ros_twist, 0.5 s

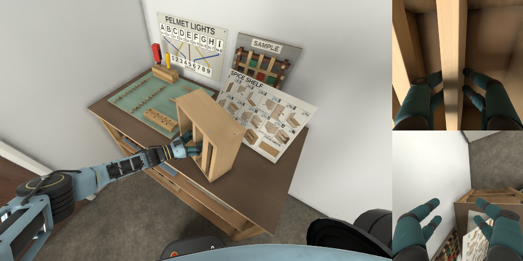R 302 -670 401, 20 -35 -91, -57 72 -40, 62, tips 19 -39 131, 19 39 131, -19 39 131, -19 -39 131. L 497 -106 148, 23 -97 0, 97 23 0, 17, tips 19 16 131, 19 -16 132, -19 -17 131, -19 17 131. Base. Head -10 52. Camera 127 -16 700, 61 -11 -79, -17 -98 0

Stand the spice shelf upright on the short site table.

right_twist: {linear: {x: 0.000, y: 0.000, z: 0.000}, angular: {x: 0.00, y: 0.00, z: 0.00}}
right_gripper: {position: 0.062}
right_thumb: {thumb_x: 0.000, thumb_y: 0.000, thumb_z: 0.000}
right_index: {index_x: 0.000, index_y: 0.000, index_z: 0.000}
right_middle: {middle_x: 0.000, middle_y: 0.000, middle_z: 0.000}
right_ring: {ring_x: 0.000, ring_y: 0.000, ring_z: 0.000}
left_twist: {linear: {x: 0.000, y: 0.000, z: 0.000}, angular: {x: 0.00, y: 0.00, z: 0.00}}
left_gripper: {position: 0.000}
left_thumb: {thumb_x: 0.000, thumb_y: -0.074, thumb_z: -0.056}
left_index: {index_x: 0.000, index_y: 0.097, index_z: -0.104}
left_middle: {middle_x: 0.000, middle_y: 0.098, middle_z: -0.100}
left_ring: {ring_x: 0.000, ring_y: -0.097, ring_z: -0.096}
cmd_vel: {linear: {x: 0.000, y: 0.000}, angular: {z: 0.000}}
head: {pan: 0.00, tilt: 0.00}
